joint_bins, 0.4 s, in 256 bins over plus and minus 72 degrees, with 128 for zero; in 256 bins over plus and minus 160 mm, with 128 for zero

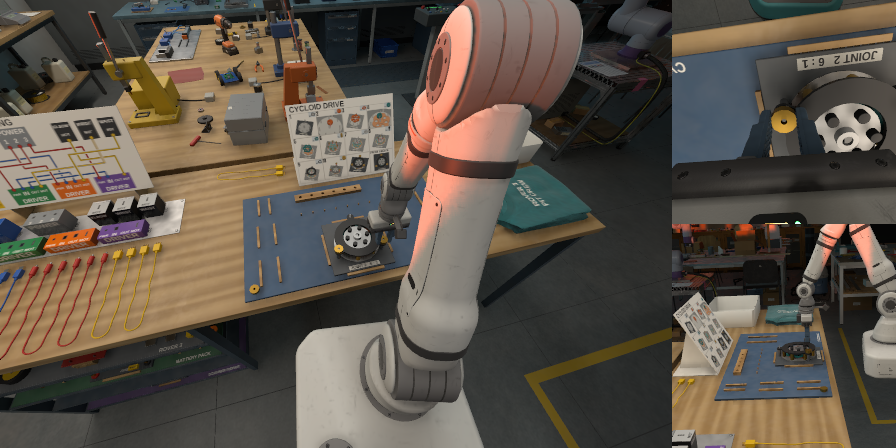R joints 9 20 135 0 25 166, 417 -55 74, 0 0 -100, -9 100 0, 25. Torso joints 544. Base. Head -6 52. Camera -1 142 708, 61 -7 -79, -11 -99 0

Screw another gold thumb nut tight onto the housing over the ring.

128 128 128 128 128 128 93 128 128 128 128 128 128
